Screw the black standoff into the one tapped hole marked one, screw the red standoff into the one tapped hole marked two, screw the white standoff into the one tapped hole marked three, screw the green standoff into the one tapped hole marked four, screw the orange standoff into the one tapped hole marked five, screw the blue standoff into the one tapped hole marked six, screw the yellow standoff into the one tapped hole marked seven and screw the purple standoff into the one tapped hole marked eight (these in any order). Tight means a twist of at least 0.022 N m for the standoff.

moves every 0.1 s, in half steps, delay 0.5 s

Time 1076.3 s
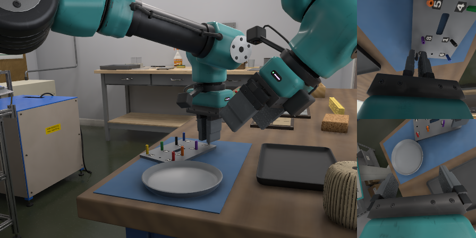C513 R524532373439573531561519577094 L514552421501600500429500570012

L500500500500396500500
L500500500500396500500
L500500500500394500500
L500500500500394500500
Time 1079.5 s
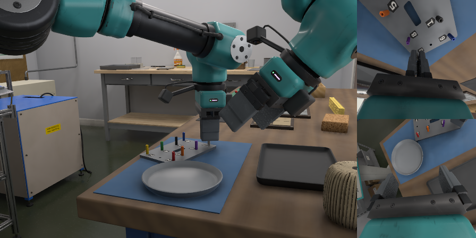C513 R524532373439573531561519577094 L514551421500600500498500600005

L500500500499604498504
L500500500499604498500
L500500500500604500500
L500500500500606500500
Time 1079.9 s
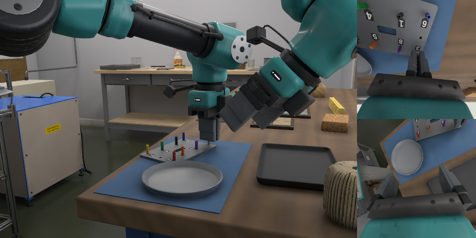C513 R524532373439573531561519577094 L514552421500600500568500573004

L500500500500606500500
L500500500500604500500
L502500499500604500500
L502500499500604500500
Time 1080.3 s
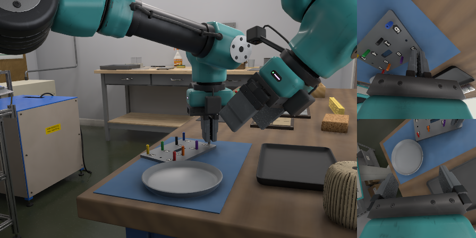C513 R524532373439573531561519577094 L514552421501600500599499512004

L500500500500606500500
L500500500500604500500
L500500500500606500500
L500500500500604500500
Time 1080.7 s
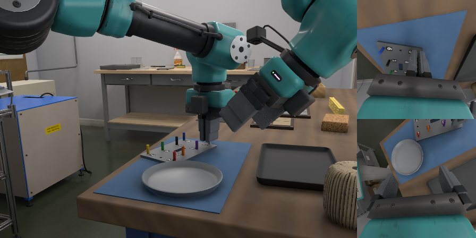C513 R524532373439573531561519577094 L514552421500600500571500430004

L500500500500606500500
L500500500500604500500
L500500500500606500500
L500500500500606500500
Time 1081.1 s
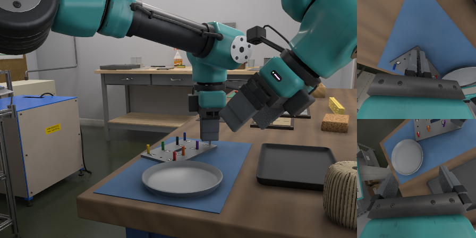C513 R524532373439573531561519577094 L514552421500600500499500400004

L500500500500606500500
L500500500500604500500
L500500500500604500500
L498500501500604500500
